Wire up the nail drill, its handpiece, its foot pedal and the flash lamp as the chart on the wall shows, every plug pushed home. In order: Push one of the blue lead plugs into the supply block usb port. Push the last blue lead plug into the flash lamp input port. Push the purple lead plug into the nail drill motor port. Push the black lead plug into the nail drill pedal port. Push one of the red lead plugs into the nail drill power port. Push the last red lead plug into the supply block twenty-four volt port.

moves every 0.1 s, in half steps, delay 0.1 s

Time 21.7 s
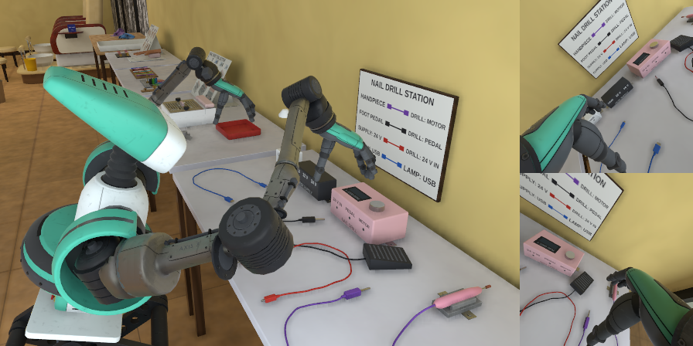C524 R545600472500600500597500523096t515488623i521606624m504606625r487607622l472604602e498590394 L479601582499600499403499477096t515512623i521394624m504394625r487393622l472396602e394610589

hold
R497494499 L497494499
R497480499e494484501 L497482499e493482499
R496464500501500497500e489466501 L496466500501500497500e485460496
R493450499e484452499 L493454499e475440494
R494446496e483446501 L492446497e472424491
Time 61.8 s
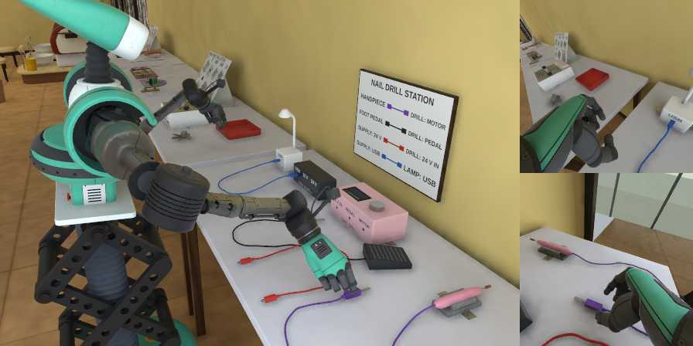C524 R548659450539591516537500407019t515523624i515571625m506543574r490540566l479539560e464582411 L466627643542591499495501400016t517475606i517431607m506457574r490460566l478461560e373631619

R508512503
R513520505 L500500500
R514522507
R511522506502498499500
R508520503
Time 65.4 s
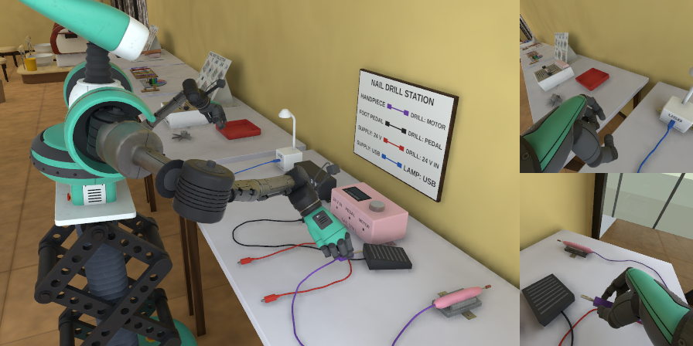C524 R550652477539591517539500408003t515532624i516557625m506544564r490541558l479541552e477585424 L466628643542591499495501400016t517475606i517431607m506457574r490460566l478461560e373631619

R490502606r499501499l500501499
R494508600
R501516590
R511526561500498500500r500502499
R519534531
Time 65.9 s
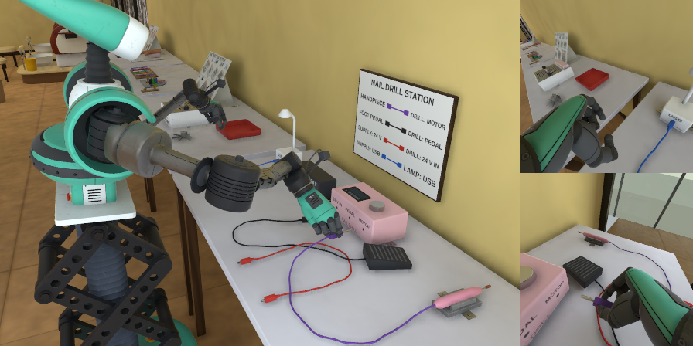C524 R550656501539591516539500408004t515532624i516557625m506545563r490542556l478542551e487590443 L466628643542591499495501400016t517475606i517431607m506457574r490460566l478461560e373631619

R519526511
R513510505
R507500501
hold
hold
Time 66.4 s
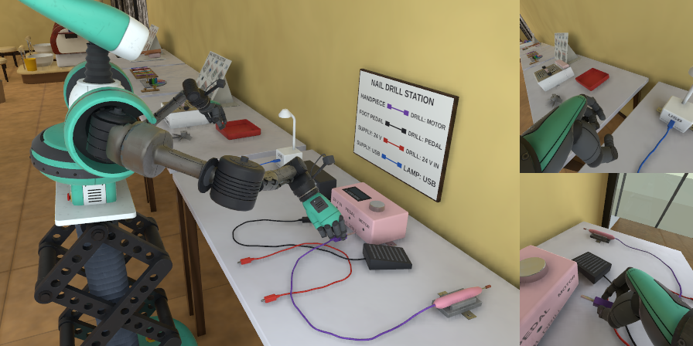C524 R553660503539591517539500408004t515532624i516557625m506545563r490543556l478542551e488592446 L466628643542591499495501400016t517475606i517431607m506457574r490460566l478461560e373631619

R500500500
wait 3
R514496507504506505500
R528492513506510508500
R528492513505506506500
R523496511
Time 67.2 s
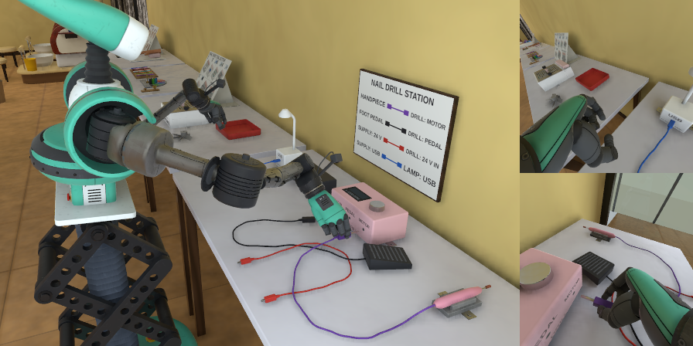C524 R558659505536592518535505406004t515532624i516557625m506545563r490543556l478542551e490592450 L466628643542591499495501400016t517475606i517431607m506457574r490460566l478461560e373631619

R516500506
R511500504
R507498501
R505498502
hold
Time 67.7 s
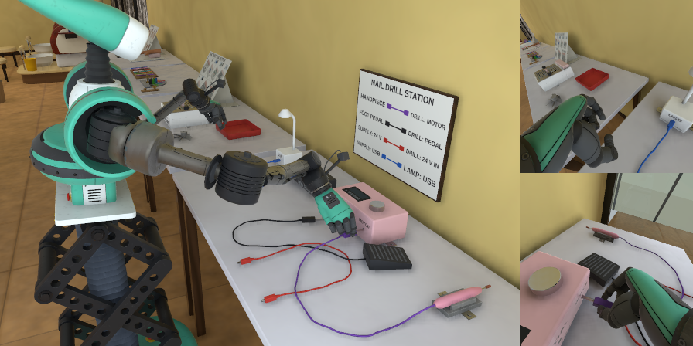C524 R561659506536591518535505407004t515532624i516557625m506545563r490543556l478542551e490592452 L466628643542591499495501400016t517475606i517431607m506457574r490460566l478461560e373631619

hold
hold
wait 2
R505500502t503522492i503480491m500500501r500500501
R513500505t505532485i506470484
R516500510500508500500t504532485i502469483
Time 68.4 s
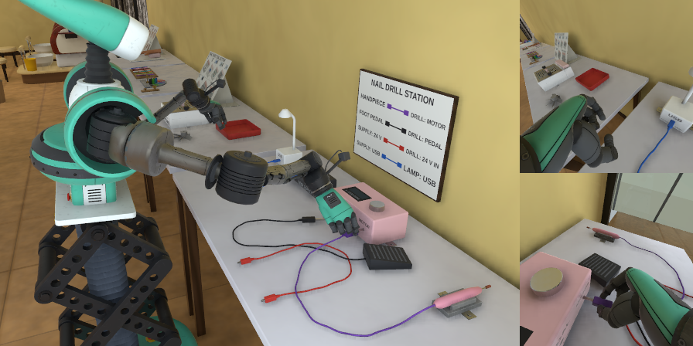C524 R562659506536592518535505406002t515533624i524556625m506545563r490543557l478542551e490592454 L466628643542591499495501400016t517475606i517431607m506457574r490460566l478461560e373631619

R518498516499514498500t505533484i498469482r500500499
R518500516499518498500t509532485m500500499
R519500517502522499500i506468483
R522502514500520500500
R521502512500516500500t512532485
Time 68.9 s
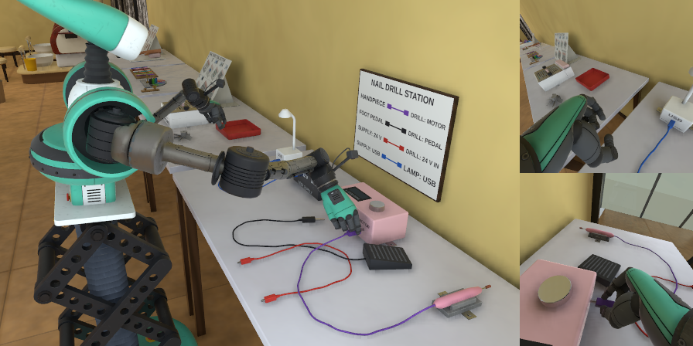C524 R565659509538592511518504402001t509535623i516557625m506545563r490543556l478542551e492593464 L466627643542591499495501400016t517475606i517431607m506457574r490460566l478461560e373631619

R525502515502514499500
R527504514502514499500t515530486
hold
Rt511529487i507467482
R511502506
